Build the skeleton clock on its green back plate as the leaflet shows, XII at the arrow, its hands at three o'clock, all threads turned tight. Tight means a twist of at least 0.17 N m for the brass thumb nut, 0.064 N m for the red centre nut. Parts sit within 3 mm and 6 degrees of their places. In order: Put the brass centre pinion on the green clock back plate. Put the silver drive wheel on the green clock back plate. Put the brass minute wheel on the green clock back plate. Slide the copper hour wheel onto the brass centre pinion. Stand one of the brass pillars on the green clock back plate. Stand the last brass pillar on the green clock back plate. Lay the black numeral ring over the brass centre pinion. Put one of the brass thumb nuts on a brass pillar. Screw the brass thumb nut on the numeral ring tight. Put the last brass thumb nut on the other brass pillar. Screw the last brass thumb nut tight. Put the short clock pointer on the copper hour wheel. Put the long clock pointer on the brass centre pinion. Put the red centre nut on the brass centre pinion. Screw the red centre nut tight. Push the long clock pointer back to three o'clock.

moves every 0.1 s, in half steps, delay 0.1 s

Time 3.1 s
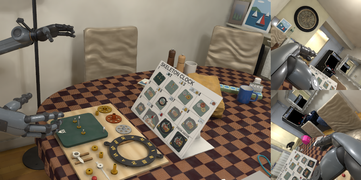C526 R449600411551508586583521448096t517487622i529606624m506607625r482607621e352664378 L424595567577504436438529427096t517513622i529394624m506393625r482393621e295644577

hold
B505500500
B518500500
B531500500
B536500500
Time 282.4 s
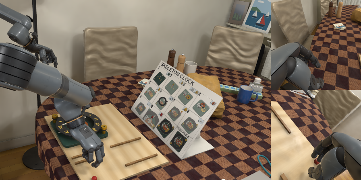C526 R480668442501600502582500443024t517527623i525567624m506567624r487540566e440563390 L408641576545584472461490408013t516474623i525433625m506457574r487460567e297565591

R514510464499482503500
R511510471499486503500m500501500
R507510477498490501500
R507510484500492500500
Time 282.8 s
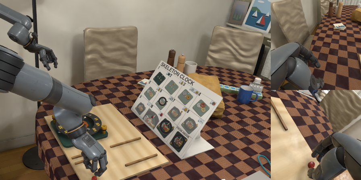C526 R483670435499600501589501454027t516525624i525569625m506569625r487540566e435562385 L408641576545584472461490408013t516474623i525433625m506457574r487460567e297565591

R506508490500494500500
R503506494
R501504497
hold
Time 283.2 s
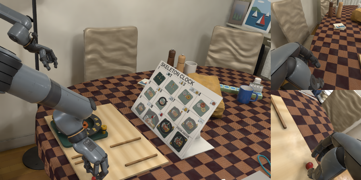C526 R484672433499600501590501457028t516525624i525569625m506569625r487540566e434562384 L408641576545584472461490408013t516474623i525433625m506457574r487460567e297565591

hold
R500500500
hold
R500504500
R500508500
R500514500
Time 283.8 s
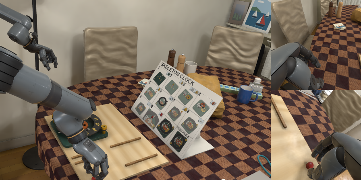C526 R484673433499600501590501457028t516525624i525569625m506569625r487540566e434563385 L408641576545584472461490408013t516474623i525433625m506457574r487460567e297565591

R502520499
R500520500
R500514500500498500500
R500506500
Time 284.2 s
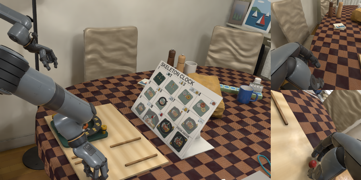C526 R484677433499600501590501457028t516525624i525569625m506569625r487540566e437564386 L408641576545584472461490408013t516474623i525433625m506457574r487460567e297565591

hold
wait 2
Rt500503500i500496500m500497500
Rt500505500i499494500m500495500
R500500500t500505500i499494500m500495500
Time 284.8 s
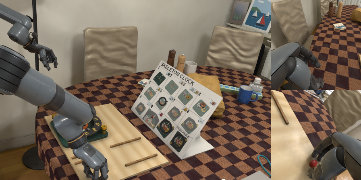C526 R484677433499600501590501457026t516525624i525568625m506568625r487540566e437564387 L408641576545584472461490408013t516474623i525433625m506457574r487460567e297565591

Rt500504500i499494500m500495500
Rt500504500i499494500m500495500
Rt500504500i499494500m500495500
Rt500499500i500498499m500495500
